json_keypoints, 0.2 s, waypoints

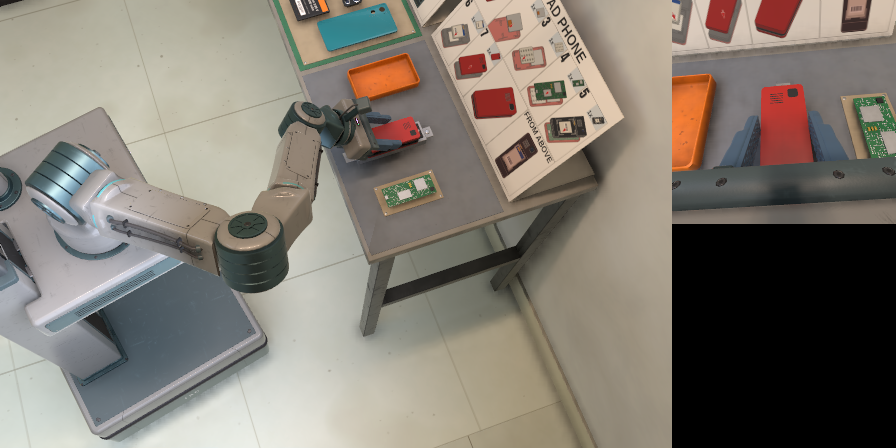R 633 -123 59, 78 -17 -60, -21 -98 0, 49. Base. Camera 158 -659 1397, 20 30 -93, 85 -52 1
{"arm": {"points": [539.0, -101.7, 130.6, 640.4, -88.9, 58.9, 625.8, -156.1, 59.2]}, "base": [0.0, 0.0, 0.000]}

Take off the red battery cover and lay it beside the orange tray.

{"arm": {"points": [539.1, -101.8, 141.5, 639.5, -93.2, 69.8, 626.7, -151.9, 70.0]}, "base": [0.2, 0.0, 0.000]}
